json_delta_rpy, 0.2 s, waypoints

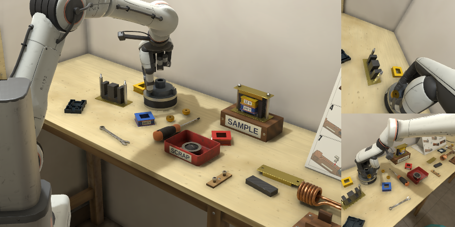R 640 -338 85, 0 1 -100, 100 5 0, 8, tips 20 45 176, 22 86 178, 10 62 91, -14 58 81, -31 59 73. Base. Camera -1066 -263 799, 90 -8 -43, -8 -100 1

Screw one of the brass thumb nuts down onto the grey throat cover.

{"arm": {"position": {"x": 0.0, "y": 1.2, "z": 0.6}, "rotation": {"roll": -0.6, "pitch": -0.3, "yaw": -19.0}, "grip": 0.00, "thumb": {"thumb_x": 4.9, "thumb_y": 12.0, "thumb_z": -3.0}, "index": {"index_x": 1.5, "index_y": -11.4, "index_z": -3.1}, "middle": {"middle_x": -1.0, "middle_y": 2.0, "middle_z": -2.0}, "ring": {"ring_x": 0.0, "ring_y": 2.0, "ring_z": -2.0}, "little": {"little_x": 0.4, "little_y": 0.1, "little_z": -0.5}}, "base": {"forward": -0.3, "left": 0.0, "turn_left": 0.0}}
